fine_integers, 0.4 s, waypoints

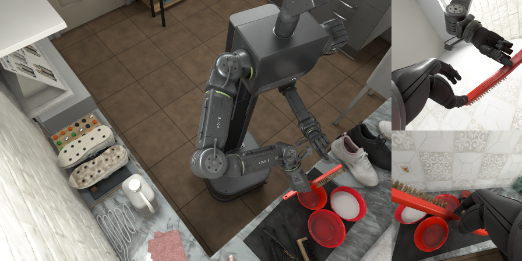R 460 -19 247, 7 55 -83, 96 -25 -8, 2, tips 13 29 104, 14 49 105, 5 38 53, -8 36 47, -18 35 43. L 401 80 301, 100 -5 7, 8 56 -82, 34, tips 13 -16 104, 20 -63 106, 5 -62 105, -8 -34 56, -18 -33 50. Base. Camera 598 -549 1271, -45 20 -87, 40 92 0
46023,-1949,24708,-21256,-16029,-5696,173,1270,2908,10392,1379,4892,10518,534,3791,5313,-816,3557,4727,-1843,3535,4302,40062,7958,30119,-6926,13975,-8129,3387,1258,-1608,10408,1974,-6269,10554,522,-6242,10478,-828,-3388,5558,-1751,-3287,4978,0,0,0

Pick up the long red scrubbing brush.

45999,-1567,24958,-21209,-15907,-5859,0,1604,4993,9499,1731,2837,9601,532,3791,5302,-826,3482,4789,-1820,3542,4311,40061,7945,30122,-6920,13978,-8125,3396,1264,-1583,10412,1969,-6265,10484,519,-6255,10483,-834,-3424,5530,-1722,-3285,4972,-5,-8,-1
